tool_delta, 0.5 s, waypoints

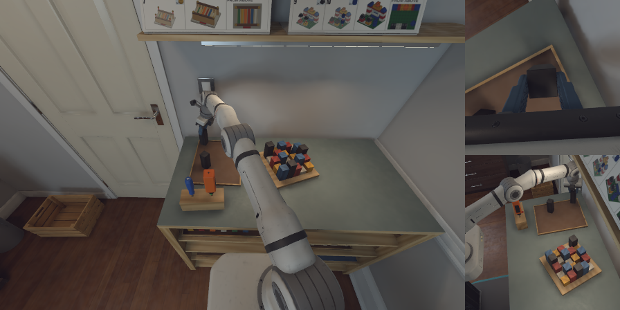R -170 631 799, -27 95 13, 42 0 91, 36. Base. Camera 755, 0 72 69, 100 0 0

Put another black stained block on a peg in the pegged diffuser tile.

R457510415498500507492 B500500500
